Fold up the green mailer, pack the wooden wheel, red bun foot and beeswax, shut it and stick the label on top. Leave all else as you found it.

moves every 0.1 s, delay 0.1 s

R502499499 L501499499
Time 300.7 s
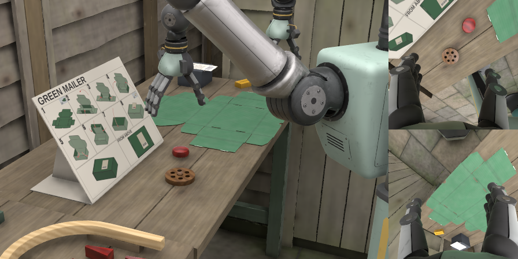C523 R565614663501600500410501456126t500425645i523574647m500574647r477574647e635533633 L485621587500600500590500544126t500576645i523426647m500426647r477426647e492531512

Li500498499r500498499
Li500490495r500490495
L502499500i500486493r500486493
Li500480489r500480489
Li500485491r500485491
Li500487491r500487491
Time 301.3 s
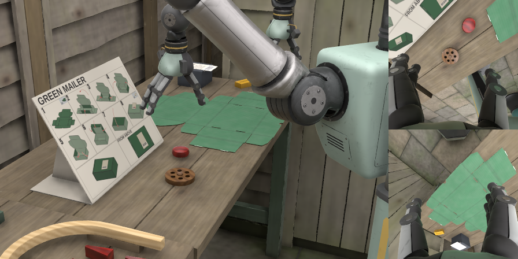C523 R565614663501600500410501456126t500425645i523574647m500574647r477574647e635533633 L485621587501600500590499544126t500576645i523409638m500426647r477409638e492531513

Li500491493r500491493
hold
hold
R501500500i500503499r500503499
Ri500511495r500511495
Ri500517491r500517491
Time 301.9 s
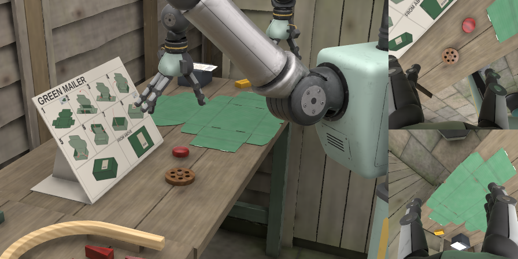C523 R565614663501600500410501456126t500425645i523575646m500574647r477575646e635533633 L485621587501600500590499544126t500576645i523398630m500426647r477398630e492531513

Ri500521487r500521487
Ri500517489r500517489
Ri500511492r500511492
Ri500507494r500507494
hold
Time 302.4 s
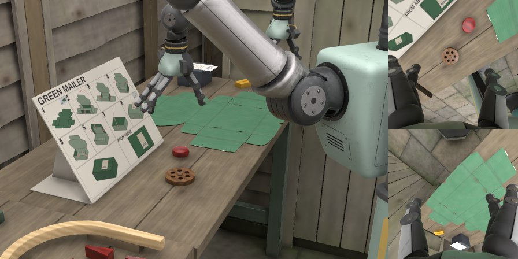C523 R565614663501600500410501456126t500424645i523599632m500574647r477599632e635533633 L485621587501600500590499544126t500576645i523398630m500426647r477398630e492531513

hold
R502497499 L501497499
R502491499e499493500 L501491499e500492502
R501484499e498486501 L502484500e499484503
R501479499e498480500 L502478500e500479503
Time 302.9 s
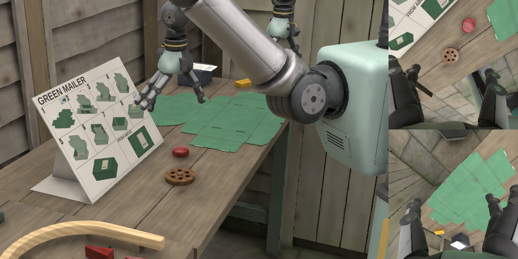C523 R565612663501600500410501456126t500424645i523602629m500574647r477602629e635532633 L485618587501600500590499544126t500576645i523398630m500426647r477398630e492530512

R502475500e497479498 L502474499e502478502
R502474500e497480498 L501474499e502478502
R501477499e498481500 L501477499e500479502
R501481499e498481501 L501480499e499480503
R501480500e498480500 L501479500e500479503
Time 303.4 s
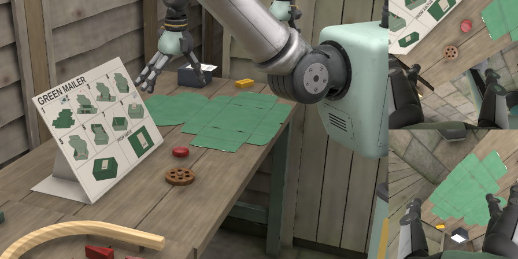C523 R565599663501600500410501456126t500424645i523602629m500574647r477602629e635520632 L485605587501600500590499544126t500576645i523398630m500426647r477398630e492518512

R502479500e498480500 L502479500e500479503
R502479499e498481501 L502480499e499480503
R502478499e498480500 L502478499e499479502
R501479499e498480500 L501478499e500479503
R501482499e498482502 L501481500e499481503
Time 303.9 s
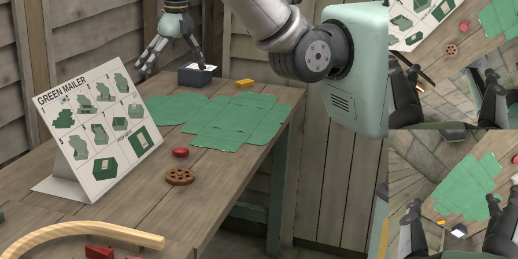C523 R565588663501600500410501456126t500424645i523602629m500574647r477602629e635508632 L485594587501600500590499544126t500576645i523398630m500426647r477398630e492507512

R502488500e499486504 L502487500e497484504
R502494500
hold
L501499499
hold
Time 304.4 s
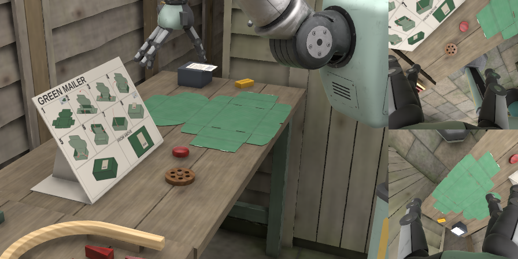C523 R565584663501600500410501456126t500424645i523602629m500574647r477602629e635502633 L485590587501600500590499543126t500576645i523398630m500426647r477398630e491500513

hold
R502499499
B502494506
B507484516
B512472527
B517462535
